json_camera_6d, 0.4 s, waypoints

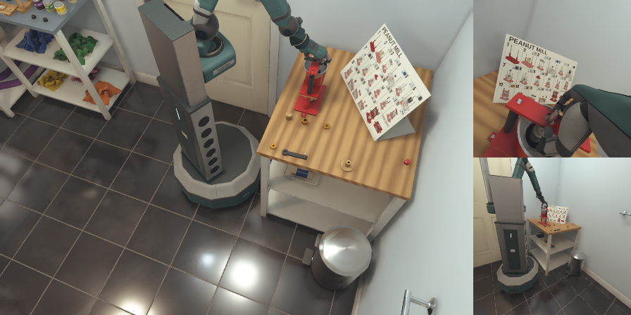R 338 -400 1528, 17 33 93, 89 35 -29, 19, tips 16 23 107, 17 69 108, 6 45 63. Base. Camera 2125, -6 -51 -86
{"arm": {"position": [0.338, -0.400, 1.528], "rotation": [0.419, -0.876, 0.238, 0.892, 0.348, -0.286], "gripper": 0.019, "thumb": [0.016, 0.023, 0.107], "index": [0.017, 0.069, 0.108], "middle": [0.006, 0.045, 0.063]}, "base": [0.000, 0.000, 0.000]}

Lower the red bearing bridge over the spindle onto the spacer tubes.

{"arm": {"position": [0.337, -0.399, 1.530], "rotation": [0.419, -0.877, 0.238, 0.892, 0.348, -0.288], "gripper": 0.004, "thumb": [0.017, 0.033, 0.103], "index": [0.019, 0.057, 0.103], "middle": [0.006, 0.045, 0.063]}, "base": [0.000, 0.000, 0.000]}
